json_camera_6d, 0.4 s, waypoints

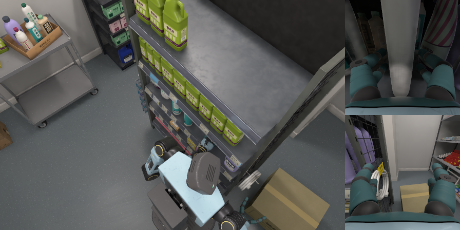R 470 539 1455, 77 -57 28, 64 67 -38, 112, tips 19 -67 131, 19 67 130, -19 67 130, -19 -67 131. L 293 127 1695, 66 -66 34, 75 57 -34, 64, tips 18 40 131, 19 -40 131, -19 -40 131, -19 40 131. Base. Camera 1655, -3 -48 -88
{"right": {"position": [0.470, 0.539, 1.455], "rotation": [-0.028, -0.474, -0.880, 0.639, 0.669, -0.381], "gripper": 0.112, "thumb": [0.019, -0.067, 0.131], "index": [0.019, 0.067, 0.130], "middle": [-0.019, 0.067, 0.130], "ring": [-0.019, -0.067, 0.131]}, "left": {"position": [0.293, 0.127, 1.695], "rotation": [-0.028, -0.481, -0.876, 0.748, 0.571, -0.338], "gripper": 0.064, "thumb": [0.018, 0.040, 0.131], "index": [0.019, -0.040, 0.131], "middle": [-0.019, -0.040, 0.131], "ring": [-0.019, 0.040, 0.131]}, "base": [0.000, 0.000, 0.000]}

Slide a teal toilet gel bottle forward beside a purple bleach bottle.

{"right": {"position": [0.470, 0.539, 1.454], "rotation": [-0.029, -0.474, -0.880, 0.638, 0.669, -0.381], "gripper": 0.112, "thumb": [0.019, -0.068, 0.131], "index": [0.019, 0.067, 0.131], "middle": [-0.019, 0.067, 0.130], "ring": [-0.019, -0.067, 0.131]}, "left": {"position": [0.227, 0.128, 1.697], "rotation": [-0.032, -0.479, -0.877, 0.648, 0.658, -0.383], "gripper": 0.076, "thumb": [0.018, 0.046, 0.131], "index": [0.019, -0.046, 0.131], "middle": [-0.019, -0.046, 0.131], "ring": [-0.019, 0.046, 0.131]}, "base": [0.000, 0.000, 0.000]}
